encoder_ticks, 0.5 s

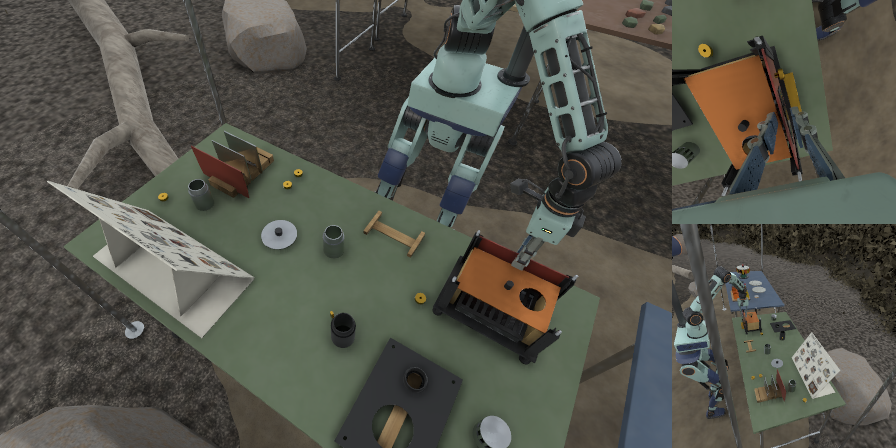R joints -22 43 27 96 -24 46 149, 421 352 156, -1 1 -100, -100 0 1, 26. Torso joints 356. Base. Camera 1024 240 866, -50 -33 -80, -55 84 0
1793,2539,2350,3141,1778,2575,3749,26,356,0,0,2048

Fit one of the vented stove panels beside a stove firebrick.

1835,2460,2371,3162,1820,2628,3702,25,356,0,0,2048
